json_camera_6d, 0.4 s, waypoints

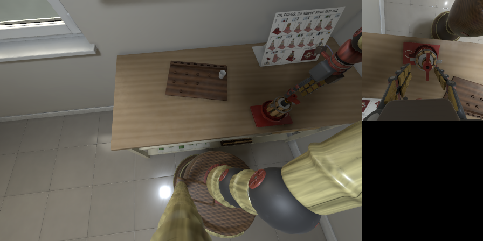R 530 -129 635, 0 36 93, -97 23 -9, 70. Base. Camera 779, 0 -36 -93
{"arm": {"position": [0.530, -0.129, 0.635], "rotation": [0.248, 0.903, -0.352, -0.969, 0.233, -0.088], "gripper": 0.070}, "base": [0.000, 0.000, 0.000]}

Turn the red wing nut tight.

{"arm": {"position": [0.556, -0.157, 0.648], "rotation": [0.393, 0.860, -0.327, -0.920, 0.367, -0.139], "gripper": 0.070}, "base": [0.000, 0.000, 0.000]}
